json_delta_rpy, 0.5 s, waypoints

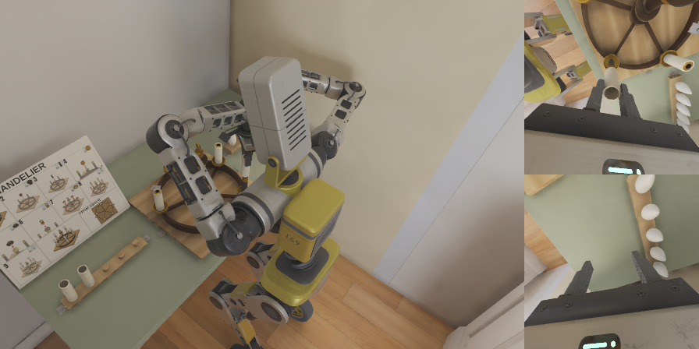R 351 -380 184, 0 -1 -100, 99 -17 0, 71. L 243 -95 238, 0 0 -100, 82 -57 0, 27. Base. Camera -284 627 1147, 36 -57 -74, -79 -61 8

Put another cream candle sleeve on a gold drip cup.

{"right": {"position": {"x": -0.1, "y": -0.2, "z": 0.1}}, "left": {"position": {"x": -2.1, "y": 1.5, "z": -15.9}, "rotation": {"roll": -0.1, "pitch": 0.0, "yaw": -2.0}, "grip": 0.16}, "base": {"forward": 0.1, "left": 0.0, "turn_left": 0.0}}
